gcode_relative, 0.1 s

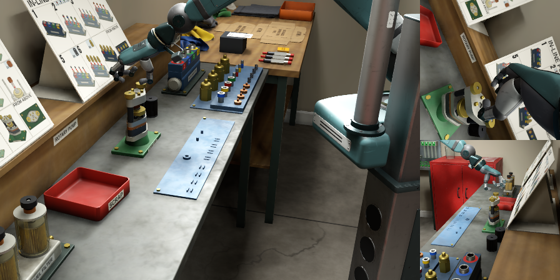R 389 619 995, 30 5 -95, 16 98 10, 23, tips 16 21 107, 16 73 108, 6 43 74. Base. Camera -978 822 1472, 86 -27 -42, -29 -96 3

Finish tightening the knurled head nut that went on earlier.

G91 G1 X-3.3 Y1.9 Z-1.0 A-1.0 B-2.0 C3.0 S23.0
